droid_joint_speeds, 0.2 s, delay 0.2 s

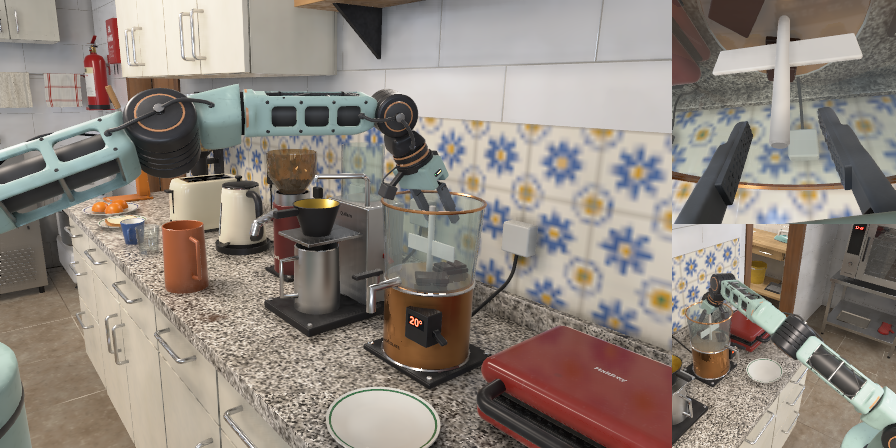R joints 45 67 -48 33 50 60 153, 507 -730 1184, 28 -43 -86, 70 70 -12, 54. Torso joints 254. Camera -482 -681 1426, 96 15 -25, 16 -99 0

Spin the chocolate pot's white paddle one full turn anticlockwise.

[0.00, -0.01, 0.00, 0.01, 0.00, 0.00, 0.00, 0.59, 0.000]
